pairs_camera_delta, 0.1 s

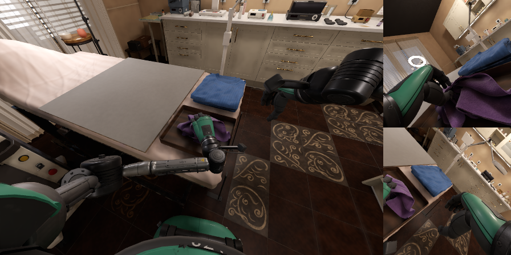R 247 -57 415, 4 54 84, 8 -84 54, 50, tips 15 15 125, 21 80 125, 4 80 125, -12 80 122, -28 82 109. L 50 -17 578, -13 -9 99, 16 98 12, 11, tips 15 -35 123, 21 -61 125, 4 -62 125, -12 -59 122, -28 -61 109. Base. Head 10 42. Camera 1282, -2 -65 -76

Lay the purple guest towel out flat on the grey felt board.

R: grip=+1 thumb thumb_x=+0 thumb_y=+0 thumb_z=+0 index index_x=+0 index_y=+0 index_z=+0 middle middle_x=+0 middle_y=+0 middle_z=+0 ring ring_x=+0 ring_y=+0 ring_z=+0 little little_x=+0 little_y=+1 little_z=+0 | L: position x=+0 y=+0 z=+0 grip=-9 thumb thumb_x=+1 thumb_y=-8 thumb_z=-2 index index_x=+0 index_y=+4 index_z=-1 middle middle_x=+0 middle_y=+3 middle_z=-1 ring ring_x=+0 ring_y=+1 ring_z=+0 little little_x=+0 little_y=+2 little_z=+0 | base forward=+0 left=+0 turn_left=+0.0
